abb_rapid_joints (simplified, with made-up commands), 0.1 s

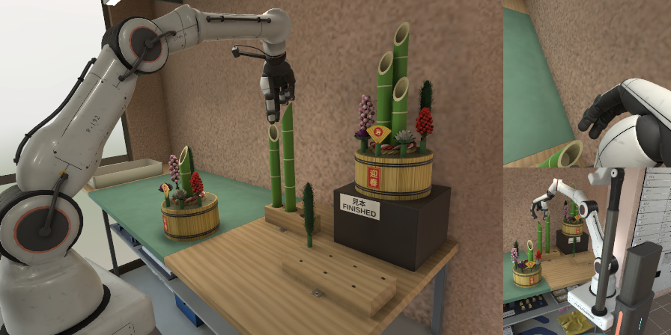R joints 8 31 54 2 79 -65, 782 2 383, 0 1 -100, 86 51 0, 54, tips 21 29 177, 34 104 178, 9 104 178, -14 57 93, -30 56 85. Torso joints 496. Base. Camera -79 -586 461, 76 61 -23, 61 -79 -7
MoveAbsJ [8.0,31.2,53.6,2.3,78.7,-64.5], v10, fine, tool0;
g_MoveTo 54.1;
Set_thumb [21.5,28.6,176.9];
Set_index [34.0,104.3,178.1];
Set_middle [8.8,103.7,178.2];
Set_ring [-13.7,56.9,93.4];
Set_little [-30.5,55.6,84.6];
Set_torso [496.3];
Set_base [0.0,0.0,0.0];

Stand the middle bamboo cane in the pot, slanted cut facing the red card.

MoveAbsJ [8.1,30.3,58.4,4.6,74.4,-64.9], v200, fine, tool0;
g_MoveTo 53.7;
Set_thumb [21.8,29.0,177.2];
Set_index [34.0,103.9,178.1];
Set_little [-30.2,55.7,84.6];
